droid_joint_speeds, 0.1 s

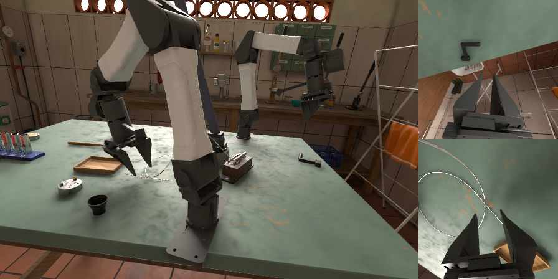R joints 160 16 111 63 100 5, -157 -194 29, 21 11 -97, -39 -90 -18, 48. L joints 21 -11 108 65 91 -1, 299 214 147, 29 -10 -95, 36 93 2, 22. Camera 163 -642 301, -26 91 -32, 95 29 6

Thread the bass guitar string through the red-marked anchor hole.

[0.00, -0.75, -0.19, 0.22, -0.09, -0.12, 0.20, 0.00, 0.00, 0.00, 0.00, 0.00, 0.00, 0.71]
